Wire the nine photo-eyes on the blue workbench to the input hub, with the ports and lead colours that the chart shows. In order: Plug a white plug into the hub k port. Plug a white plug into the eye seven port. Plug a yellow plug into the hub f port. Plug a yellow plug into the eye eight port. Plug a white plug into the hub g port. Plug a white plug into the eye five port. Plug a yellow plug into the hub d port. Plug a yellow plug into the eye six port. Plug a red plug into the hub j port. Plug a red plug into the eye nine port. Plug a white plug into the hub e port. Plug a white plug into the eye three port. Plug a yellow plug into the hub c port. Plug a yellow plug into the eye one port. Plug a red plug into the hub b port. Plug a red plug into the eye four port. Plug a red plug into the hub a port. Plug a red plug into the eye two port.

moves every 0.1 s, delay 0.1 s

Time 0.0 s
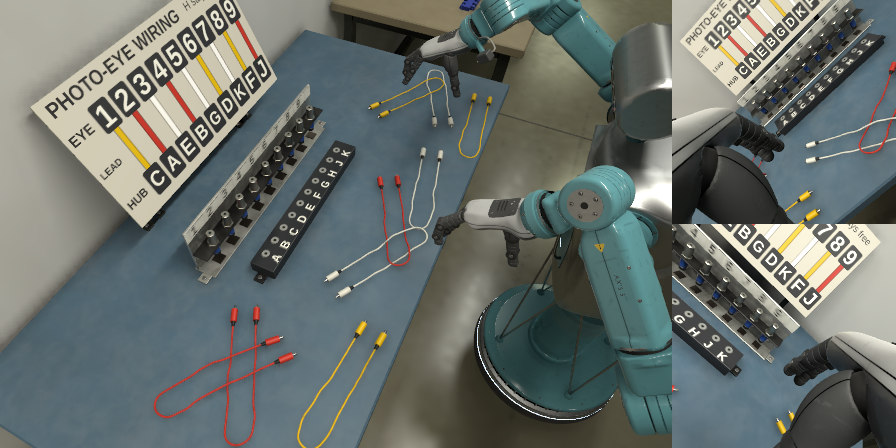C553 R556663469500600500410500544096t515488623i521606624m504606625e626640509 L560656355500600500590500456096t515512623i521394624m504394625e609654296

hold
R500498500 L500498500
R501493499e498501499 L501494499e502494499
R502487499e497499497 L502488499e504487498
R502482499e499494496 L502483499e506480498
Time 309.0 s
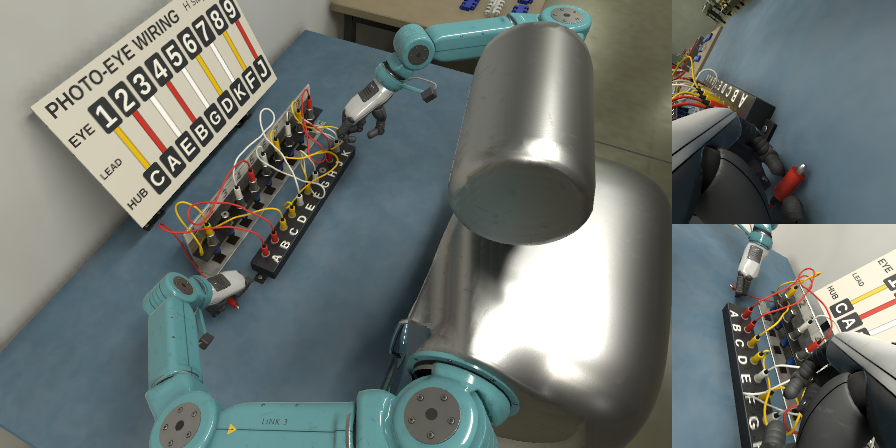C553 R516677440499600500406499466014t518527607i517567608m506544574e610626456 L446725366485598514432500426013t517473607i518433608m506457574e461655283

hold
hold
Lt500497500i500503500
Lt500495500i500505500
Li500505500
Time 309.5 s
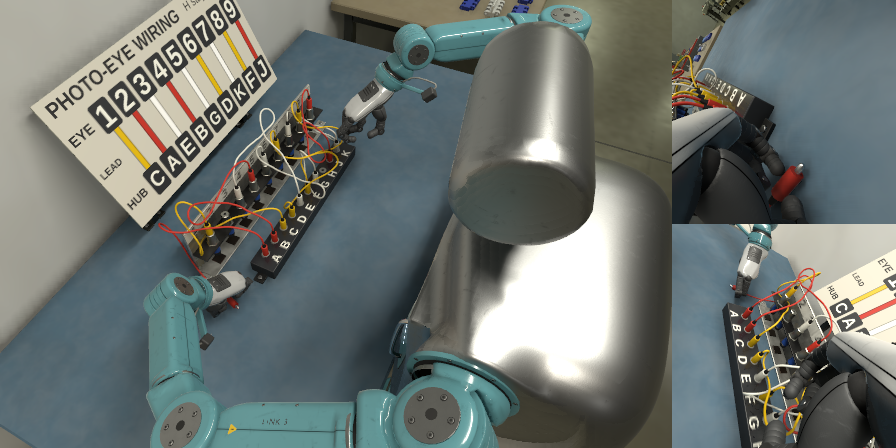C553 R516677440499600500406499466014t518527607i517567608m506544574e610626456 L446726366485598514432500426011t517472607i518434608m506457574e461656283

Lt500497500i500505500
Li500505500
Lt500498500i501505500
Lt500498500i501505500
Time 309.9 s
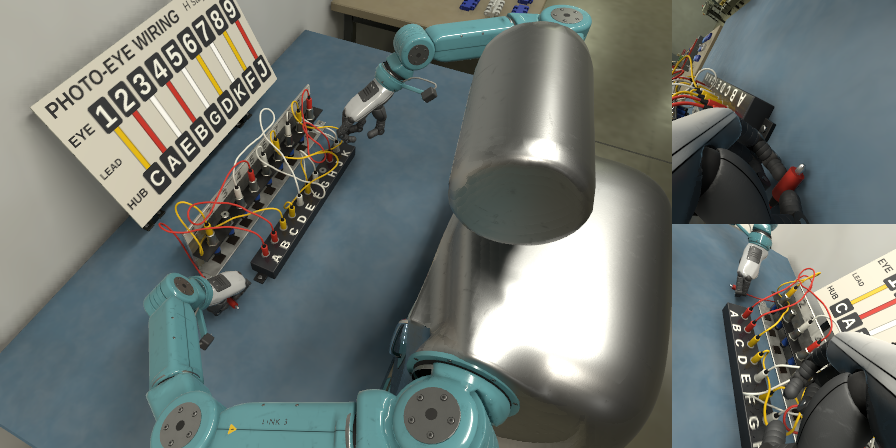C553 R516677440499600500406499466014t518527607i517567608m506544574e610626456 L446726366485598514432500426004t517468607i518441608m506457574e461656283

Lt501498498i501503498
Lt501490494i502510493m500500498
Lt502482489i503516488m500500497
Lt502481489i503518488m500500497
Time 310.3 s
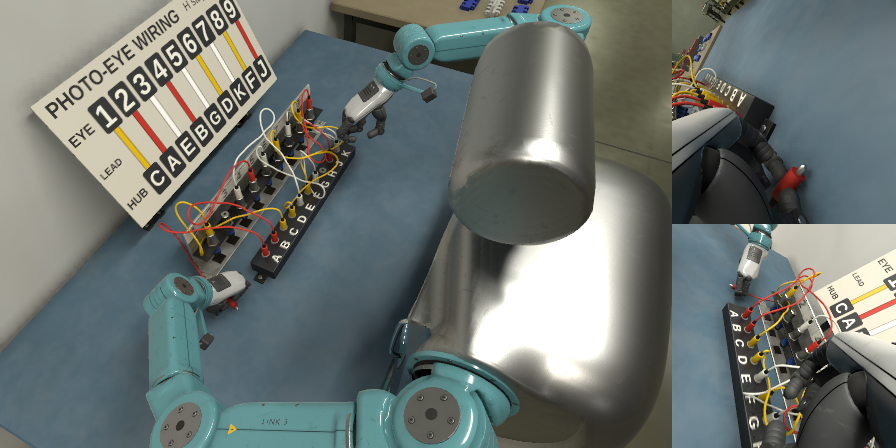C553 R516677440499600500406499466014t518527607i517567608m506544574e610626456 L446726366485598514432500426002t518466606i519443607m506456573e461656283

L503498499t503479488i504520487m500500497e498495497
L505496497500499500500m500500497
L509494494m500500497
L514493491m500500497
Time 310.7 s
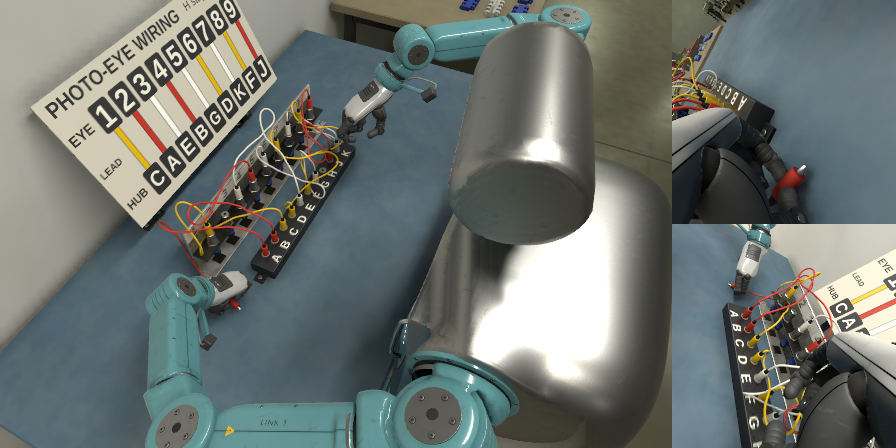C553 R516677440499600500406499466014t518527607i517567608m506544574e610626456 L448724365484598514433500426001t518465606i519443608m507456568e460654280

L520494489499498499500
L524497486498497497500m500500497
L527499484497497497500
L528500483497496497500e499493481
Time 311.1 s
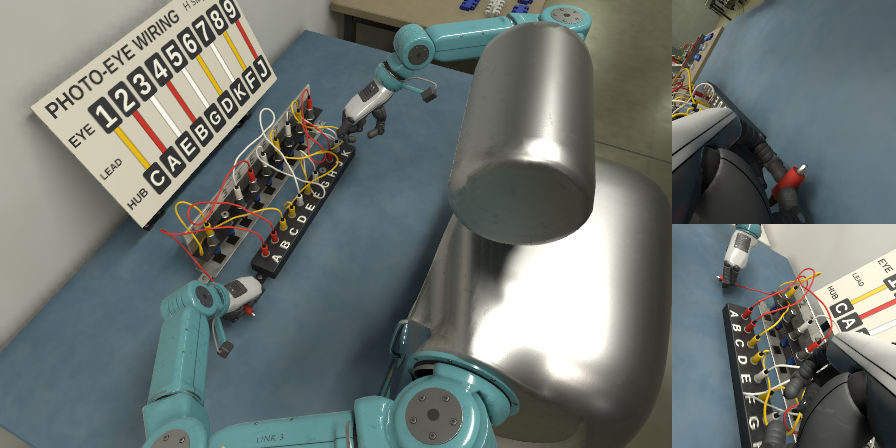C553 R516677440499600500406499466014t518527607i517567608m506544574e610626456 L458723359486598511436500423001t518465606i518443608m507456565e460652272

L528500483498496496500t502480488m500499498e500494482
L528500483498496496500e501495483
L529500483497496496500e501496484
L528500483498496497500e502497485
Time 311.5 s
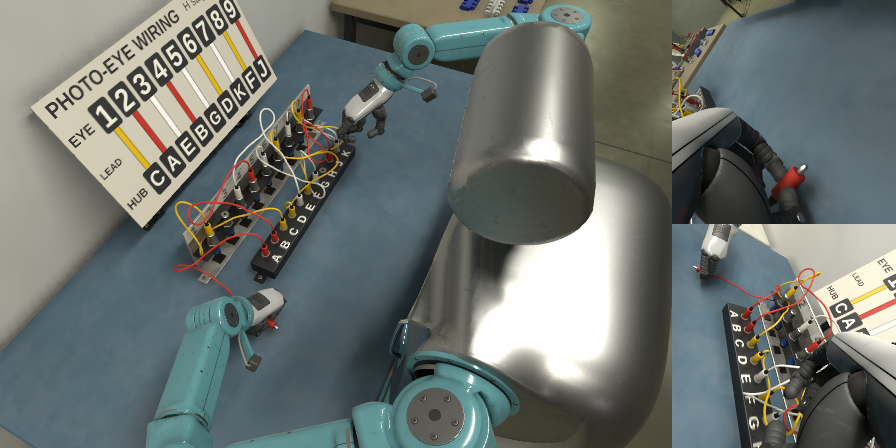C553 R516677440499600500406499466014t518527607i517567608m506544574e610626456 L471723352491599507441500419001t518465606i518443608m507455563e460649264

L526501484498496497500e502498486
L523503486498497497500
L518505490
L513506492
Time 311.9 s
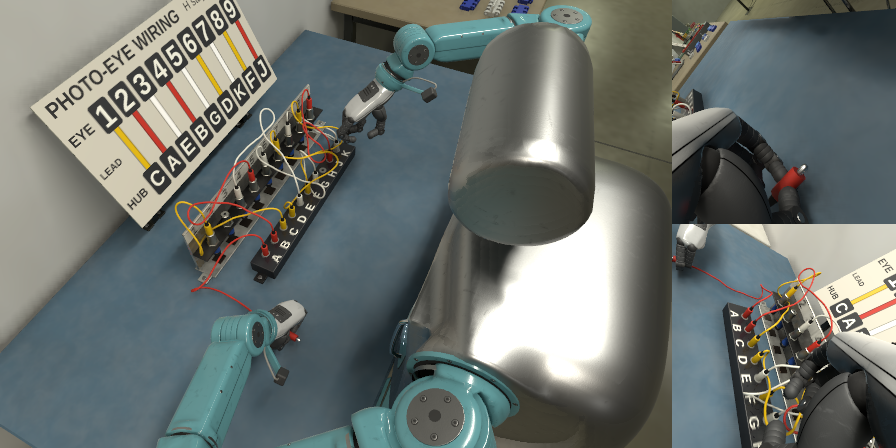C553 R516677440499600500406499466014t518527607i517567608m506544574e610626456 L481724345494600504444500417001t518465606i518443608m507455563e461649259

L509505495
L505504497
L502502499
hold
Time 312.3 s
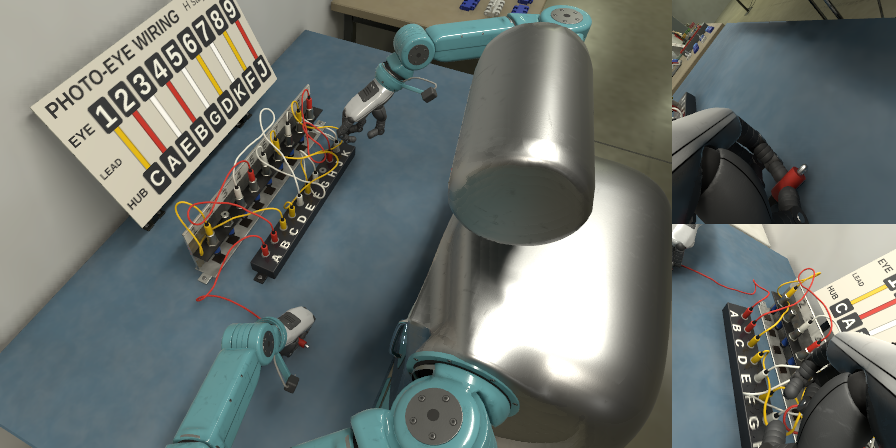C553 R516677440499600500406499466014t518527607i517567608m506544574e610626456 L483725344494600504444500417001t518465606i518443608m507455563e461650258

hold
Lt501485492i503516490
Lt500495497i501506497
Lt500501500i499500500
Lt500501500i499499500
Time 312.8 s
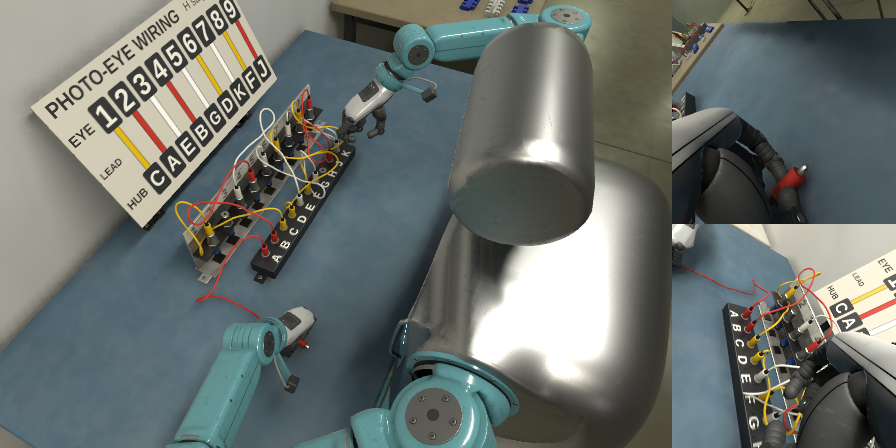C553 R516677440499600500406499466014t518527607i517567608m506544574e610626456 L483725344494600504444500417001t518466606i519443608m507455563e461650258

Lt500502500i500498500
Lt500503500i500498499
Lt500506500i499493499m500500502
Lt499507500i499491499m500501506
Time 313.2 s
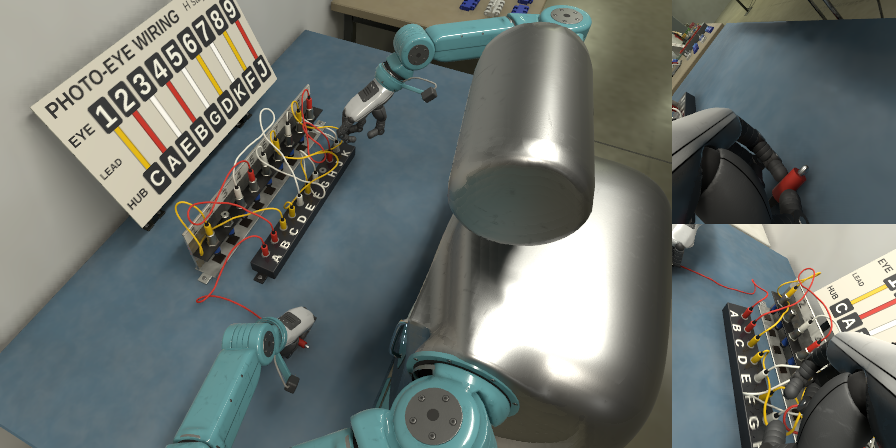C553 R516677440499600500406499466014t518527607i517567608m506544574e610626456 L483725344494600504444500417006t518469606i518440608m507455563e461650258

Lt499504500i499494500
Lm500500506
Lm500500506
L500496499
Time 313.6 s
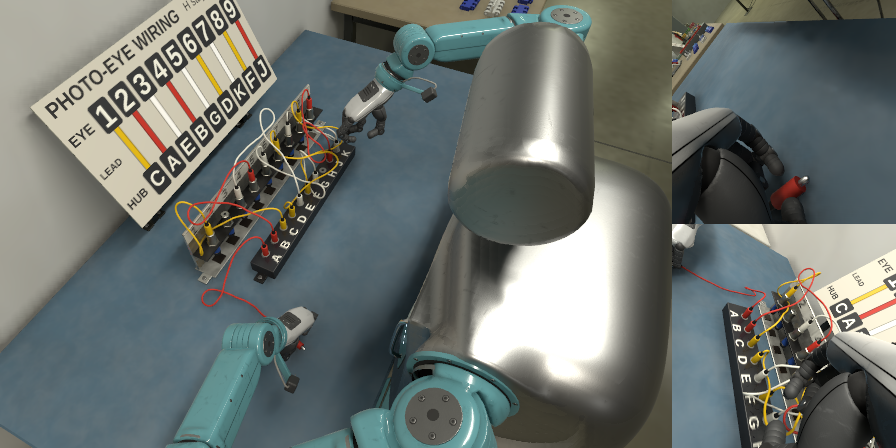C553 R516677440499600500406499466014t518527607i517567608m506544574e610626456 L483725344494600504444500417015t517474606i517433608m507456570e461650258

L499491500499499499500
L496487502497499495500
L492485505493500490500
L486486509488500483500
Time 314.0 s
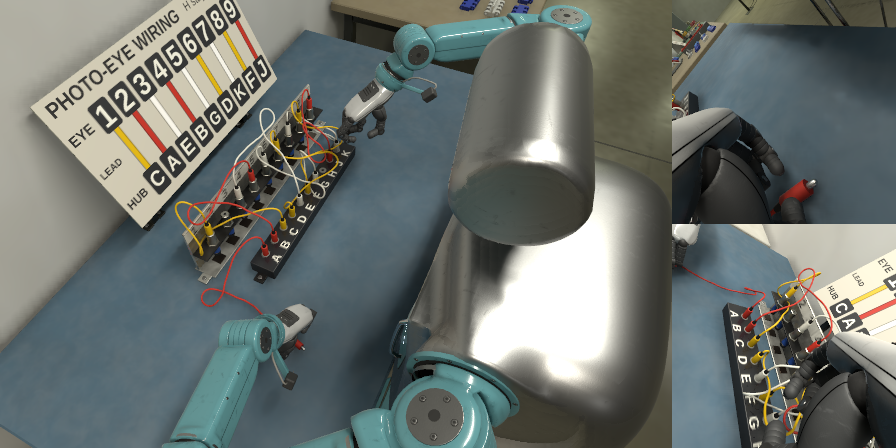C553 R516677439499600500406499466014t518527607i517567608m506544574e610626456 L482721344499600501445500416014t517474606i517433608m507456574e460648260

L483488512484500477500
L482489513483500474500
L483490513484500474500
L487492510487500480500
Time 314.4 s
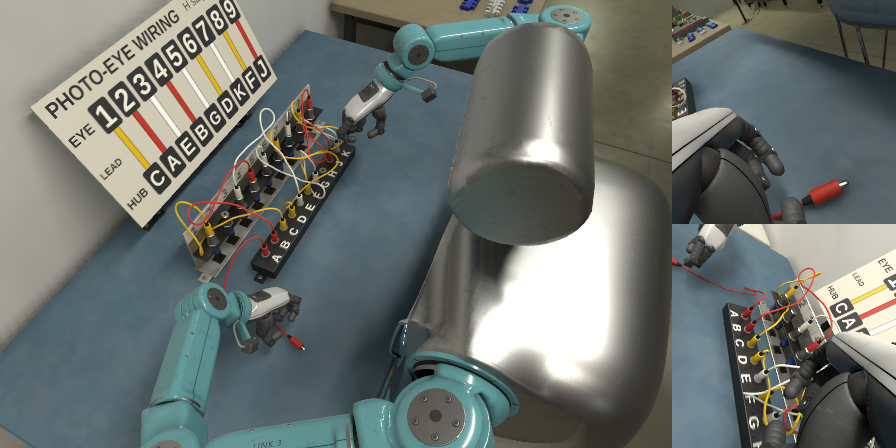C553 R516677440499600500406499466014t518527607i517567608m506544574e610626456 L476716348532592478445500417014t517474606i517433608m507456574e459651277

L491495507491500487500
L495498503495500493500
hold
hold
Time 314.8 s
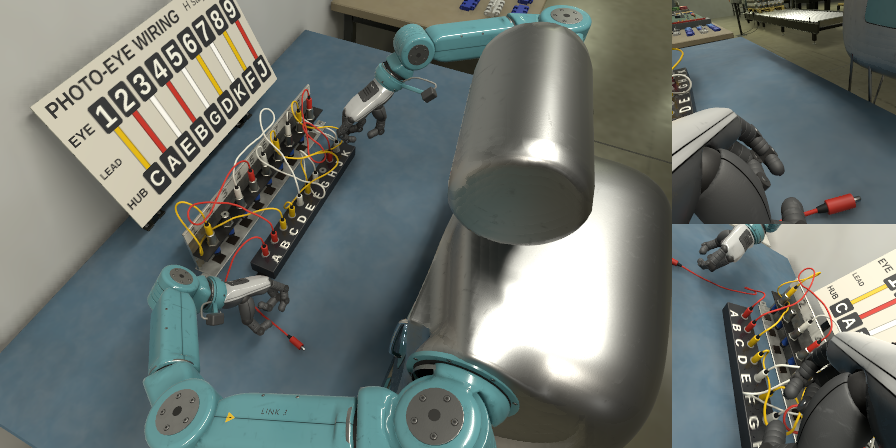C553 R516677440499600500406499466014t518527607i517567608m506544574e610626456 L473713350548582468444500417014t517474606i517433608m507456574e460652286

hold
L504505496500501501500e499498498
L510510492500503501500
L516516487500505500500
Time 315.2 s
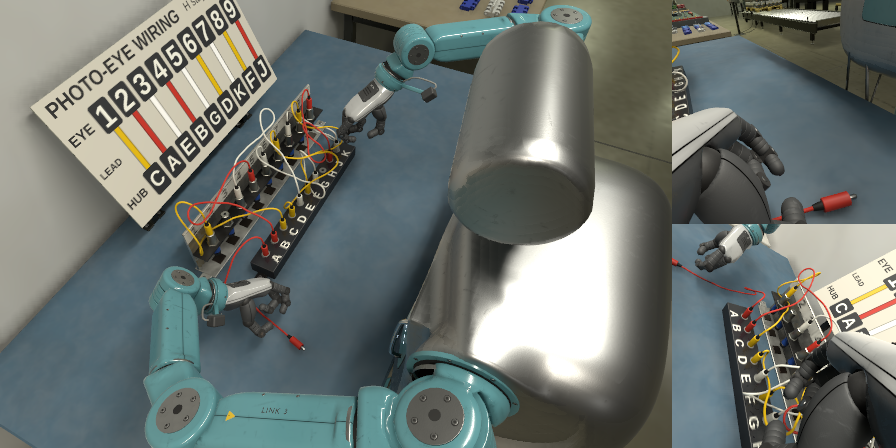C553 R516677440499600500406499466014t518527607i517567608m506544574e610626456 L475715349547582467443500418014t517474606i517433608m507456574e460652285

L519521484500506500500
L515521487500504500500
L510518492500502500500
L505512496
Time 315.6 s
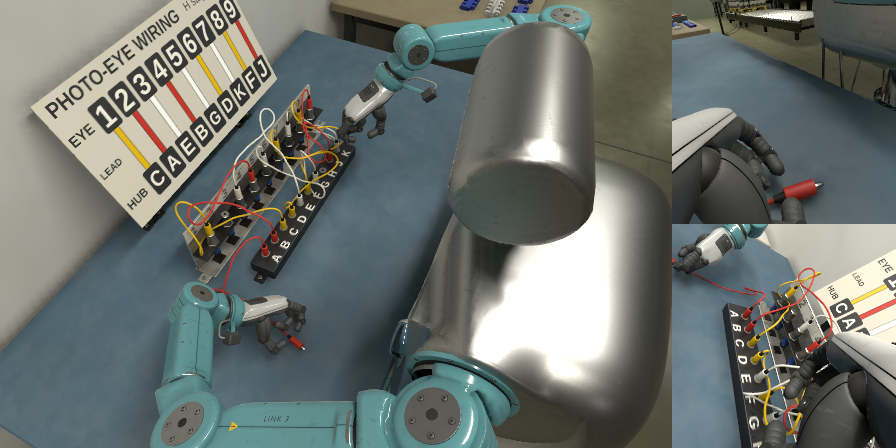C553 R516677440499600500406499466014t518527607i517567608m506544574e610626456 L482724343545582464438500422014t517474606i517433608m507456574e462657282

L502507499
L500503500
hold
Lm499500501
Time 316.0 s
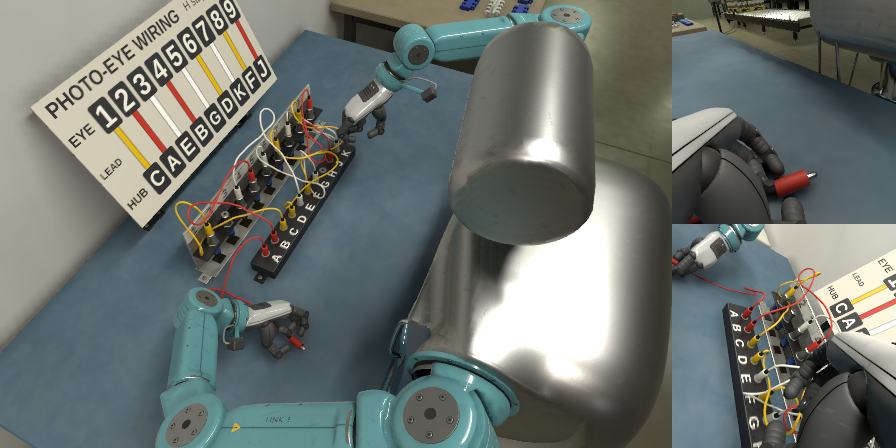C553 R516677440499600500406499466014t518527607i517567608m506544574e610626456 L482726343544582464438500422014t517474606i517433608m507456574e462658282

hold
Lt501497500i501503500m500500501
Lt501495500i501505500
Li501505500
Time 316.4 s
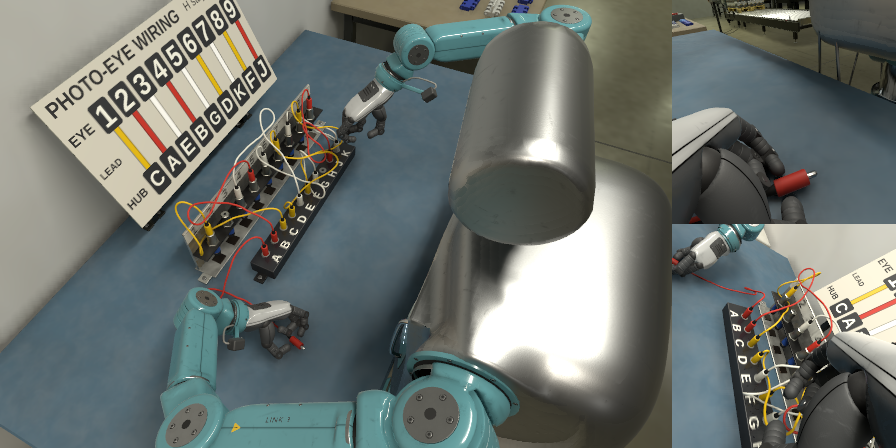C553 R516677440499600500406499466014t518527607i517567608m506544574e610626456 L482726343544582464438500422011t517472606i518435608m506457574e462658282

Lt500497500i500505500
Li500505500
Lt500498500i500505500
Lt500497500i501505500
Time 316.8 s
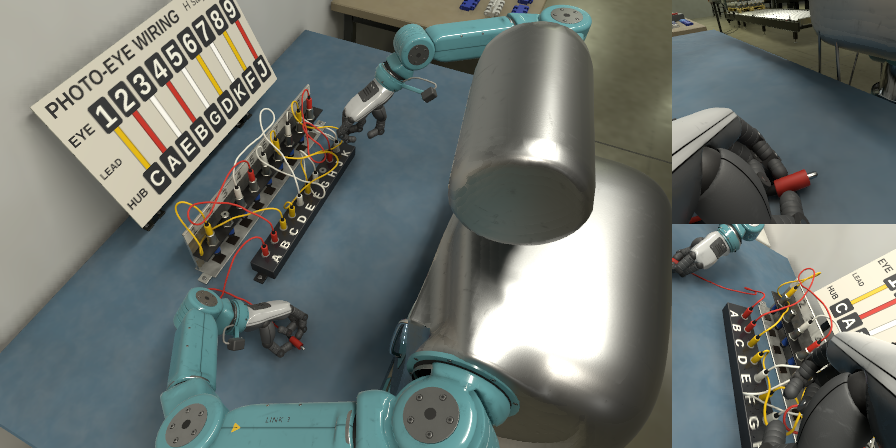C553 R516677440499600500406499466014t518527607i517567608m506544574e610626456 L482726343544582464438500422004t518468607i518441608m506457574e462658282

Lt500497500i500501500
Lt501497498i501504497m500500499
Lt501489493i502512492m500500497
Lt502482489i504518488
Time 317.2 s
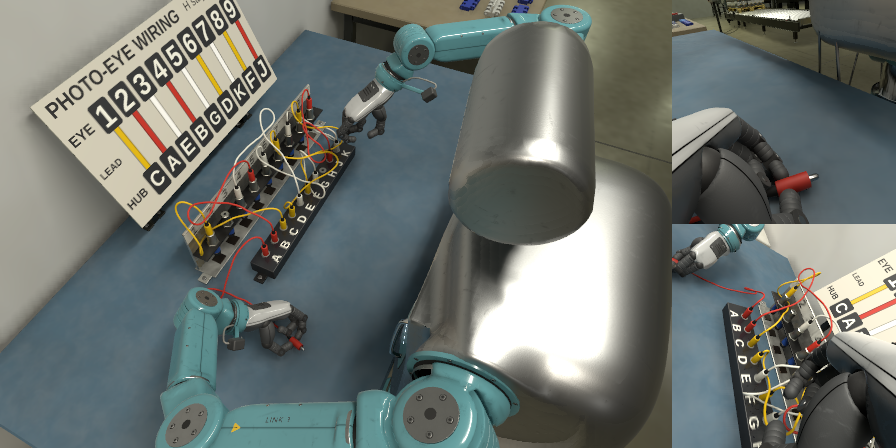C553 R516677440499600500406499466014t518527607i517567608m506544574e610626456 L482726343544582464438500422001t518466606i518443607m506457573e462658282

Lt502481489i504518488m500500497
L500499500t502480488i504519487m500500497
L500495500t502481489i504518488m500500497
L500489500t501485492i503515491m500500497
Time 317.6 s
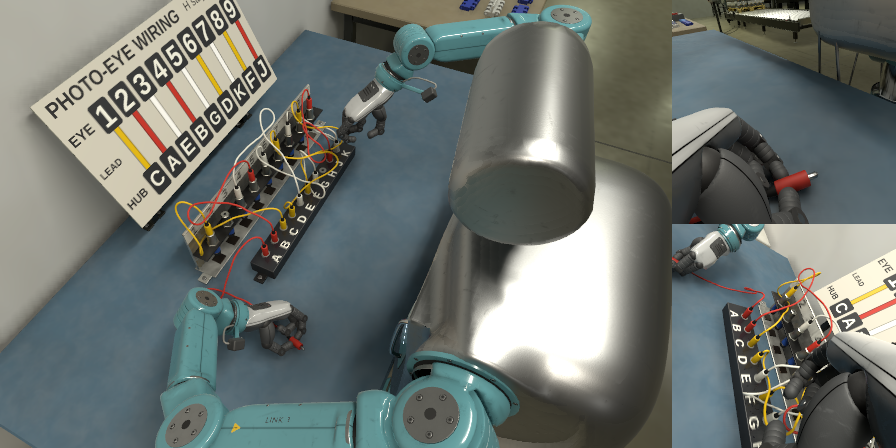C553 R516677440499600500406499466014t518527607i517567608m506544574e610626456 L482725343544582464438500422001t518466606i519443607m507456569e462657282

L500480501501500501500t501490495i502512494m500500497e494487494
L499473502503500504500t501491495i502510495m500500497e492481489
L498468504508500510500m500500497e491476481
L497465507513499516500t501491495m500500497
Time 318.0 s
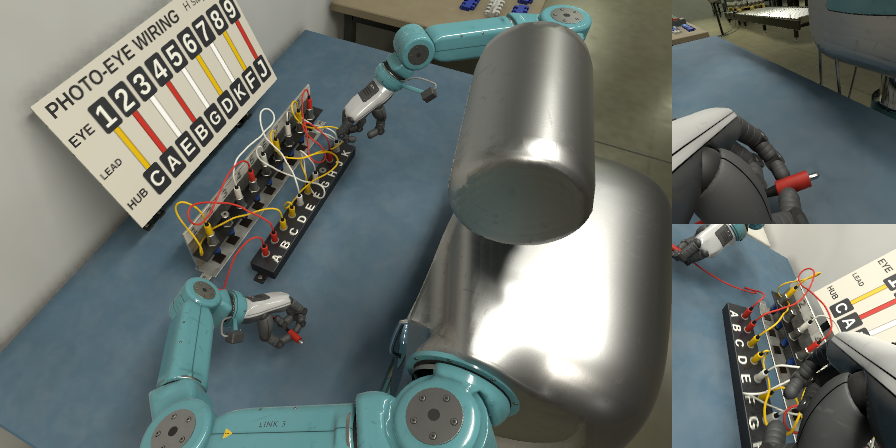C553 R516677440499600500406499466014t518527607i517567608m506544574e610626456 L482714344538587469438499422001t518466606i520443608m507456565e459650276

L497463509517499520500
L497462510518499522500
L497463511518499523500m500499499
L496464511518499523500
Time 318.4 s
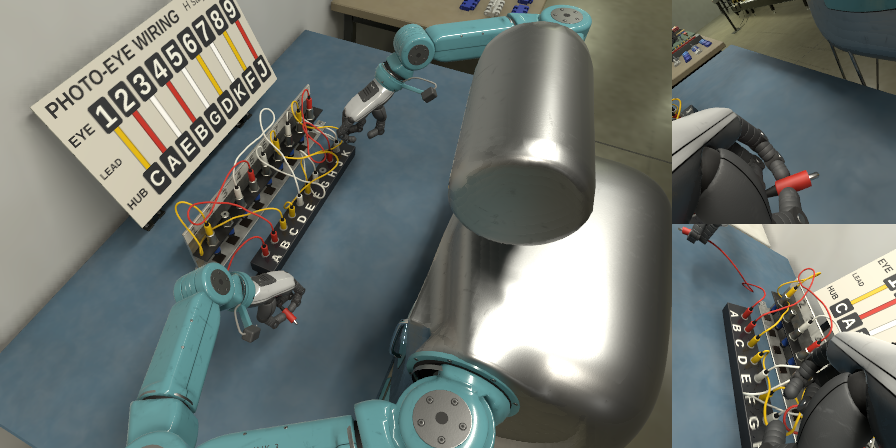C553 R516677440499600500406499466014t518527607i517567608m506544574e610626456 L479699349507600494439499421001t518466606i520443608m507456563e457638265

L495466512518499522500e500476482
L494470514518498522500e501481487
L491480522518496523500e500493496
L486489530518494523500e499507507
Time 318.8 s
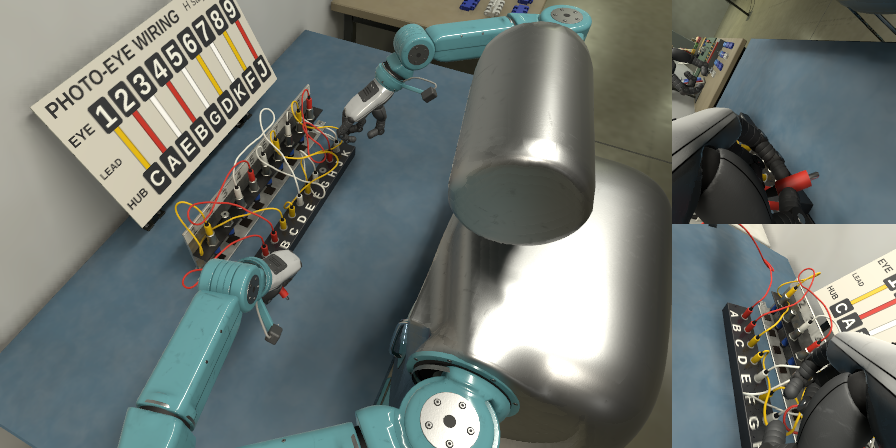C553 R516677439499600500406499466014t518527607i517567608m506544574e610626456 L475686357472594520442501418001t518466606i520443608m507455563e457631260

L483497537517493523500t501490495i501511494e499522517
L480501541516493524500t501488493i501513492
L479503542516492524500t502486492i503515491
L479504543516491524500t502483490i503516489
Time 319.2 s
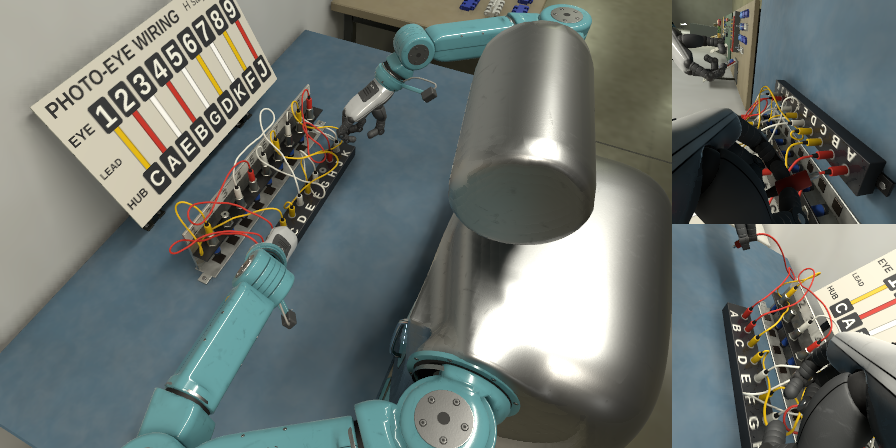C553 R516677440499600500406499466014t518527607i517567608m506544574e610626456 L465685375441572536450503413001t518466606i521443608m507455563e457643269

L478505543513491521500t502481489i501518488
L478506543509492517500t502480487i504519486
L477508542506493510500
L477508540503495505500
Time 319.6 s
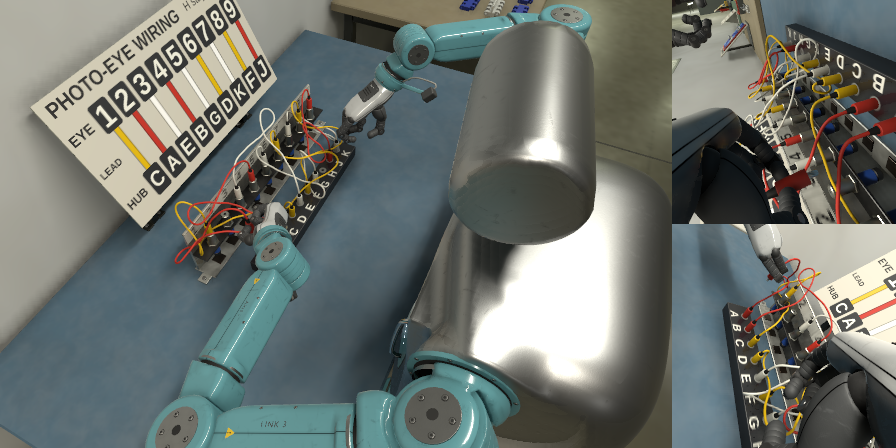C553 R516677440499600500406499466014t518527607i517567608m506544574e610626456 L455685394422550538460506409001t518466606i519444608m507455563e462656285

L476508532501496502500
L476507523e503497522
L477506516
L478505511
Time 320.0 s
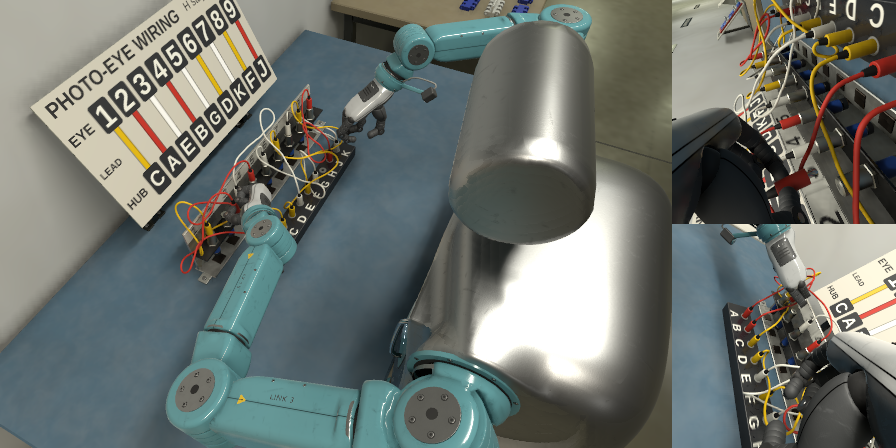C553 R516677440499600500406499466014t518527607i517567608m506544574e610626456 L445688405420548535463506407001t518465606i519443608m507455563e463656295

L483504507t502482489i504518488
L488503504t501484491i503516490m500499499
Lt501488494i503513493m500499498
Lt501490495i502511494m500499499
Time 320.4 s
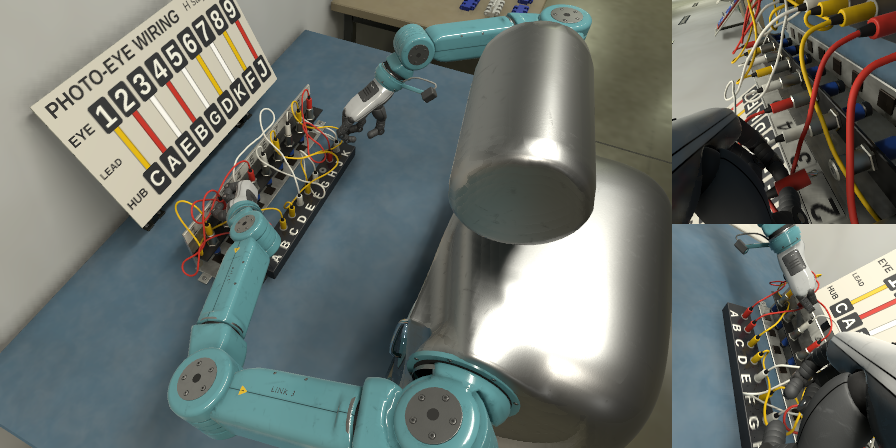C553 R516677440499600500406499466014t518527607i517567608m506544574e610626456 L440689407420548535463506407001t518465606i518443608m507455562e464655297

L499500500
Lm500500501
hold
hold
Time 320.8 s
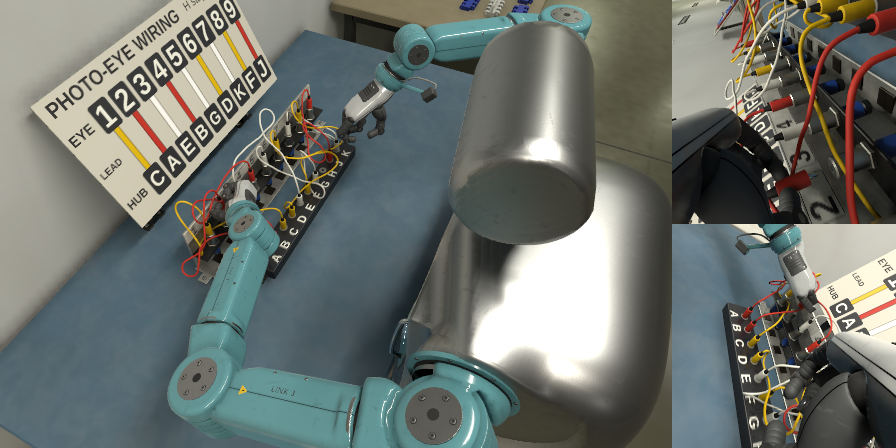C553 R516677440499600500406499466014t518527607i517567608m506544574e610626456 L440689407420548535463506407002t518466606i518443608m506454562e463655297

L501504500498500502500t501489494i503512493
L501507501496500504500t501488494
L500509501496500503500i503513493
L499508500498499502500t501487494
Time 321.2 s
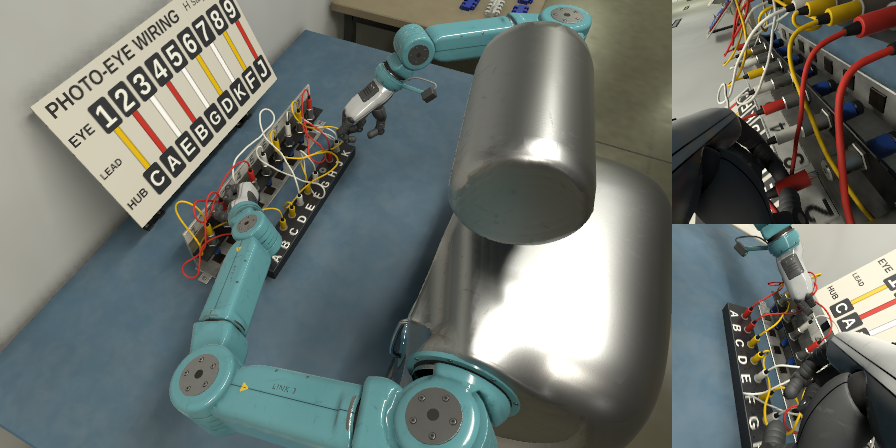C553 R516677440499600500406499466014t518527607i517567608m506544574e610626456 L440691407418546533463500407002t518466606i518444608m506454562e464655298

L500507499t501487493i503514492
L500506499500500500500t501486493
Lt502484491i504516490
Lt502482490i504518489
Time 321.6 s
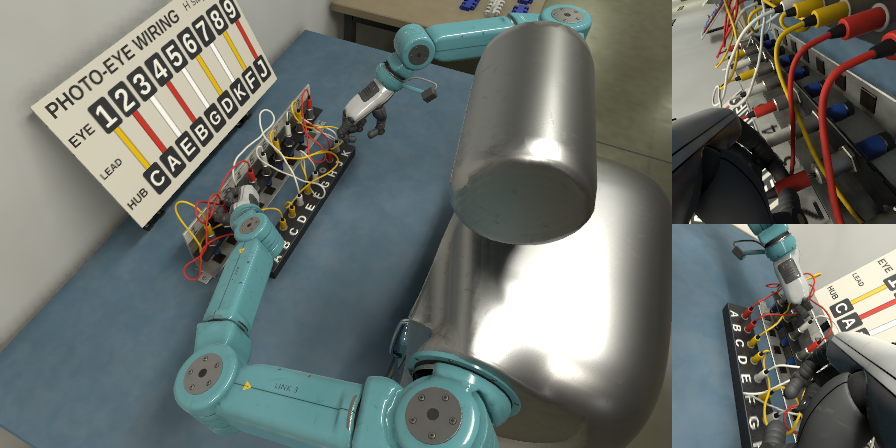C553 R516677440499600500406499466014t518527607i517567608m506544574e610626456 L440693407417545533463500407002t518466606i518444608m506454562e465656298

Lt502480488i504519487
Lt503478486i505521485
L499504499
L499505499
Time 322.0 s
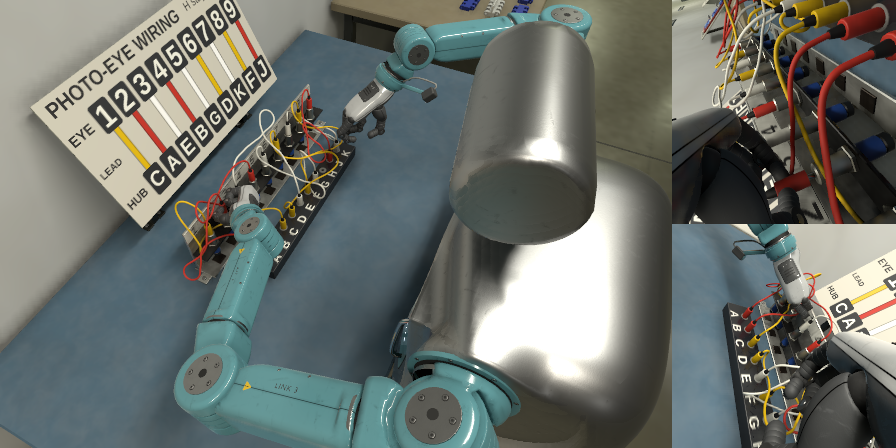C553 R516677440499600500406499466014t518527607i517567608m506544574e610626456 L440693407417546533463500407001t517466606i518443608m506454562e465656298

L499507498t503479487
L499508498
L499509498
L499511498
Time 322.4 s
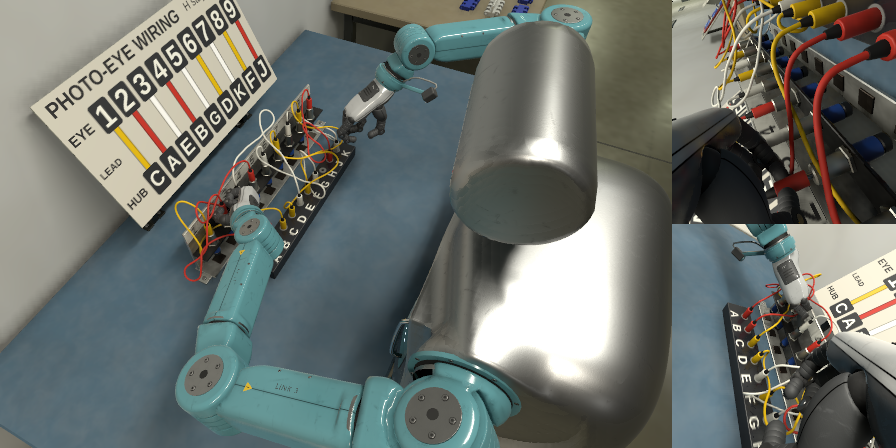C553 R517677440499600500406499466014t518527607i517567608m506544574e610626456 L440694407417545533463500407001t517465606i518443608m506454562e465657298

L499512497
L498513497
L498511498
hold
